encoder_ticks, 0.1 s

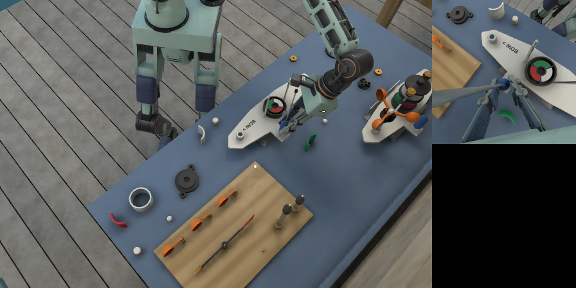R joints -85 58 -45 70 18 79 121, 354 430 106, 9 -40 -91, -97 -24 1, 23. Torso joints 379. Base. Camera 926 315 1004, -46 -8 -88, -17 99 0
1086,2711,1542,2841,2256,2951,3428,23,379,0,0,2048

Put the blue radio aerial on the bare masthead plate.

1054,2682,1550,2898,2212,2885,3340,36,379,0,0,2048
